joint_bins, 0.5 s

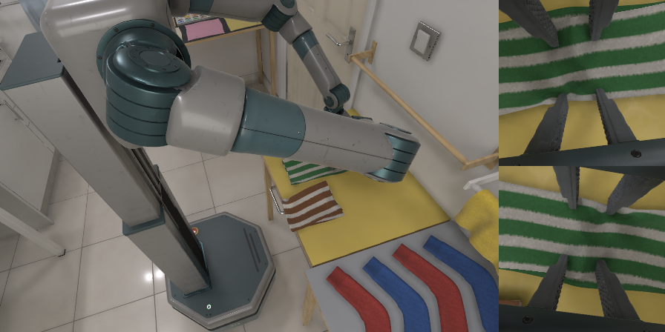R joints 64 13 -112 69 80 -44 -28, 589 -8 777, 0 24 -97, 100 -1 0, 42. L joints 71 12 -124 71 81 -49 -22, 592 86 780, 0 0 -100, -100 1 0, 42. Torso joints 906. Base. Camera 132 -585 1641, 12 63 -77, 95 -30 -9

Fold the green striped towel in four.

128 128 129 127 130 127 126 63 125 127 128 124 127 129 126 62 128 128 128 128
